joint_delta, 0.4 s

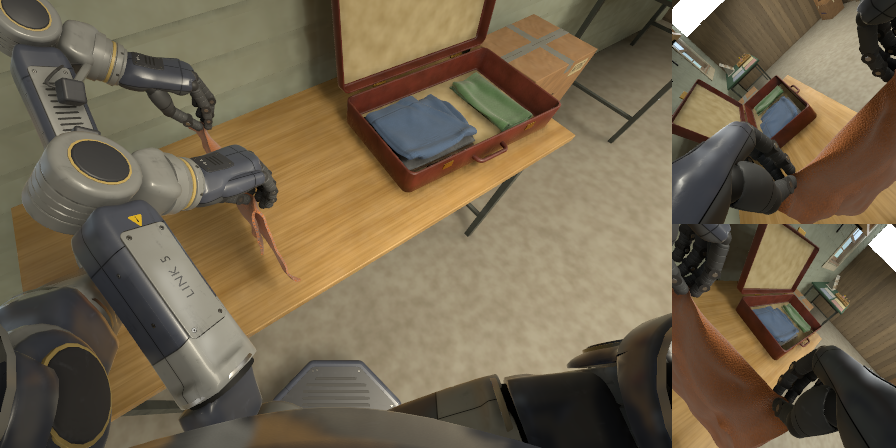R joints 85 -67 -128 73 -97 -99 63, 379 142 1188, 10 -8 -99, 79 -60 13, 0, tips 17 45 122, 22 61 126, 4 59 125, -13 54 122, -27 56 109. L joints 25 54 -4 74 55 -115 -60, 540 250 1192, 5 -13 -99, -37 92 -14, 0, tips 17 -43 123, 21 -58 126, 3 -55 125, -13 -50 122, -27 -52 109. Torso joints 750. Base. Head 0 60. Camera 100 3 1594, 50 0 -87, 0 -100 0

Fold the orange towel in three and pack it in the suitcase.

R497511505502507506508500t502520490i498483493m501492497r500500500l500500500 L503490497499498507492500t501477489i499517493m501507497r500500500l500500500 T533 B500500500
